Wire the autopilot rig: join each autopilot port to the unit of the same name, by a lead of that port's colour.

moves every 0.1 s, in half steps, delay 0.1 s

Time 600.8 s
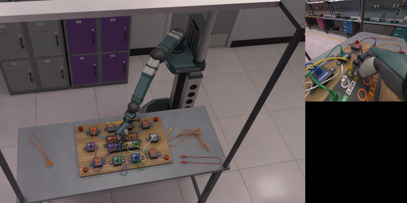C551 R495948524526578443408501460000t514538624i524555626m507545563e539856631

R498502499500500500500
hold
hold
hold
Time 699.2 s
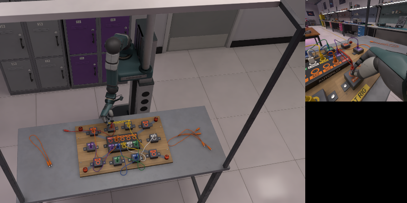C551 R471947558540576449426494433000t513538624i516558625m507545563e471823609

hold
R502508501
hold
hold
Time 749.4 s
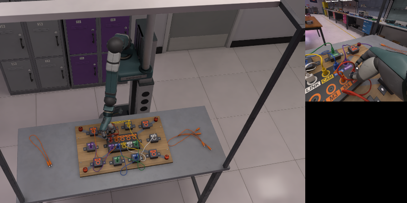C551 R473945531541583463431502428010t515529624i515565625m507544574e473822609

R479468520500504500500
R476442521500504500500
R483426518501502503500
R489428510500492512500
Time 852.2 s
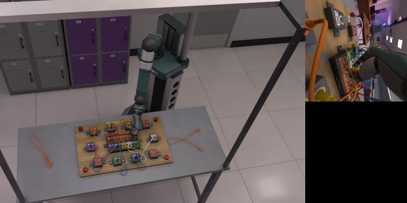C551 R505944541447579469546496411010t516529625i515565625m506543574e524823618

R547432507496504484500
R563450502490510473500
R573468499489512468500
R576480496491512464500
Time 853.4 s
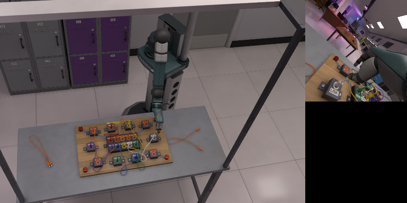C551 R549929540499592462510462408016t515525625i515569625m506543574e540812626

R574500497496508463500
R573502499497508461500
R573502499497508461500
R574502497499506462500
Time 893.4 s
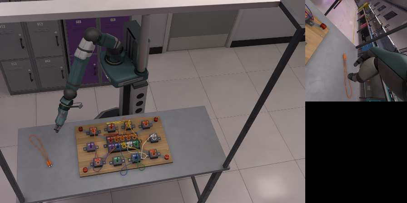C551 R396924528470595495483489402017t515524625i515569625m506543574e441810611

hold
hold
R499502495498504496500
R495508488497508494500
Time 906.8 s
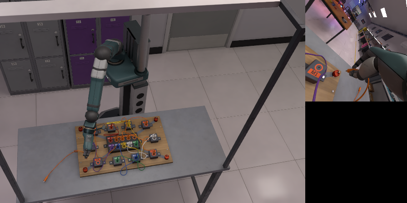C551 R443930488477593472511474404002t515533625i516556625m507545564e457826592

R553510508509470524500
R558520508510470522500t502507498i501495498m500500501
R561532510508472518500
R550546510505480512500
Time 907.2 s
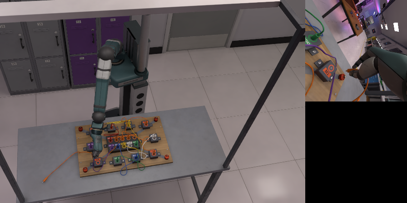C551 R454933490467591473534485407002t516534625i516556625m507545565e462825592

R533552510501488505500
R516542509501494503500
R506526506
R502510504
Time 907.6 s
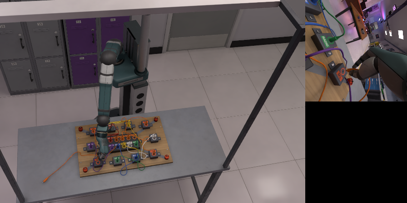C551 R460942491465589472542488410002t516534624i516557625m507545565e466830589

R502502501
hold
hold
R498506499499500502500t500506498
R494512499498498503500
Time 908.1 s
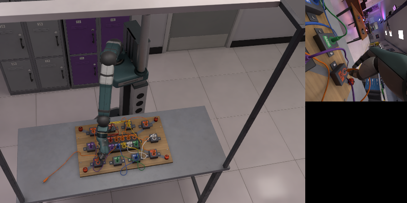C551 R460943492465589471542488410002t516534624i516557625m507545565e466831588

R495512497
R498508496
R499504497
R498504499
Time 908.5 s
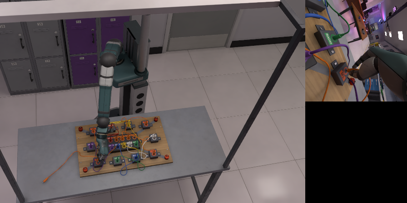C551 R460945491464588471543488411002t516534624i516556625m507545565e465832587

hold
R501502503
R499502502
R497502501
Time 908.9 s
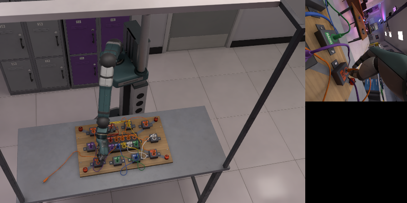C551 R460946491464588470543488411002t516534624i516556625m507545565e465833587

R498502499
R499502497
R501502498t501507498i501494498
R502504501t501508498i501493498
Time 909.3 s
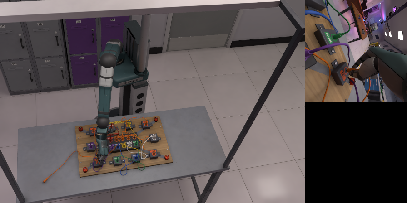C551 R459946491464588470543488411001t515534624i516556625m507545565e465833587

Rt501509497i501491497m500500499
R499504502t501510497i501490497m500500498
Rt502511497i502489496
hold
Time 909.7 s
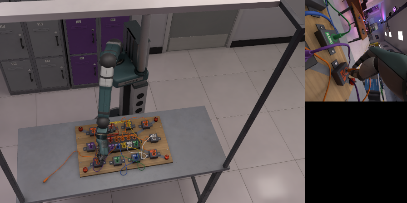C551 R459946491464588470543488411001t515535624i516556625m507545564e465833587

Rt502511497i502489496
hold
Rt502512496
R499504502t502513496i502488496
R499506502
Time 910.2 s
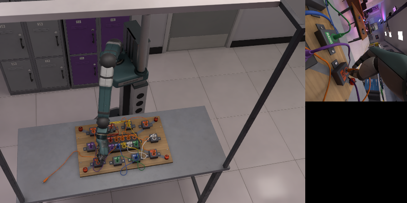C551 R459946491464588470543488411001t515535624i516556625m507545563e465833587

R498506503m500501499
R498508503
R499508502i501487495
hold
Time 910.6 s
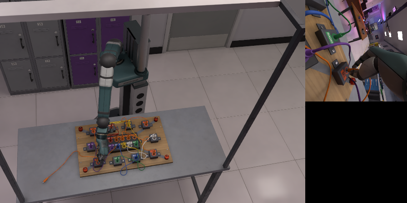C551 R459946491463588470543487411001t515535624i517556626m507545563e465833587

R499508502
R499508502
hold
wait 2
R501510503t503513496i503486495
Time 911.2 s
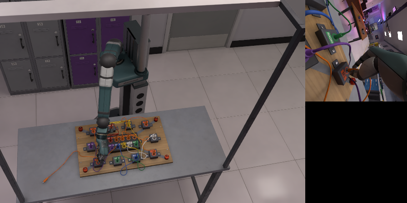C551 R459946491463588470543487411001t515535624i516556625m507546563e465833587

hold
R499512502i502486495
R499512502
R499512502
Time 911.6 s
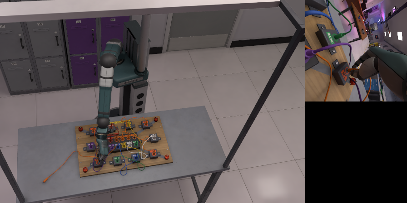C551 R459947491463588470543487411001t515535624i516556625m507546563e465834587

hold
hold
R499512502t503515495i503484494
R499514502i503483493
Rt503516494
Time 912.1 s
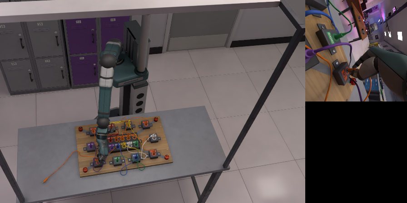C551 R460947491464588470543487411001t515535624i516556625m507546562e465834587

R499516502
hold
R496518502
hold
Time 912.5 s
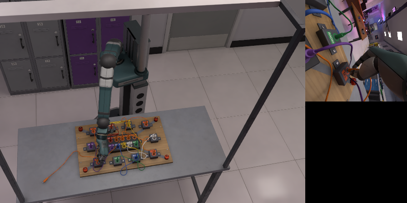C551 R460947491464588470543487411000t514536624i516556625m507546562e465834586

R499520502
hold
Rt505515495i503484493
R498518503
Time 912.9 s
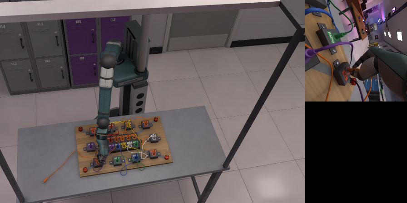C551 R460947491463588469543487411000t514536623i516557625m507546563e465835586

hold
Ri503483494
R498518503
R497518505
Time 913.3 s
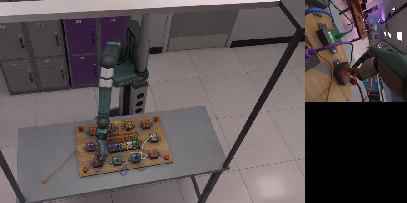C551 R459947491463588469543487411000t514537623i516557625m507546562e465835586

R497520505i503482493
R497520505
R497522505t503515495
hold
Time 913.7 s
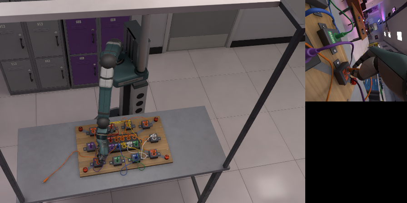C551 R459948491463588469543487411000t514537623i516557625m507546562e465834586

hold
hold
R497522505i503480492
Rt504516494i504480492
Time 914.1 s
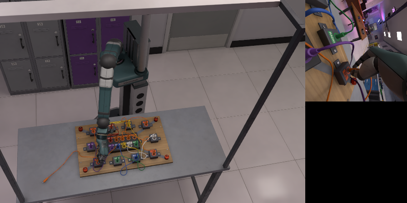C551 R459948491463588469543487411000t513537623i516558626m507546562e465835586

R497524505
R497524505
hold
R497518505504500500500
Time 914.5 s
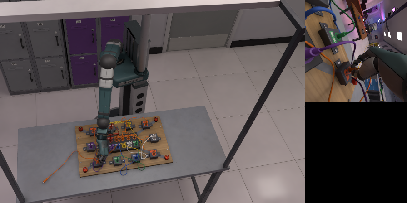C551 R459949491463588469543487411000t512538623i522556625m507546562e465835586

hold
hold
R495518504
R494518503t508514495i497484493
hold
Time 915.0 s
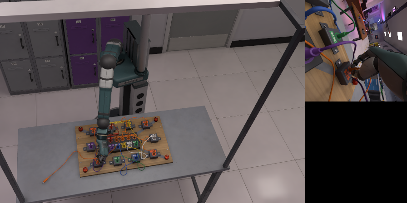C551 R459949491463588470543487411000t511538623i523555625m507546562e465835586

R492518502i497485494
Rt509513496
Ri499485494
Ri500485494
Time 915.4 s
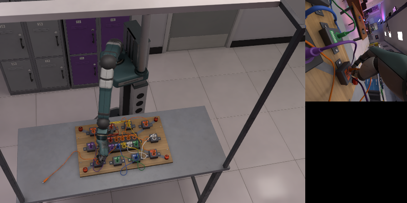C551 R460949492463588470543487411000t511538623i519556625m507546562e465836586

hold
R489516503503502499500
hold
Rt511515495
R490516501
R488516500
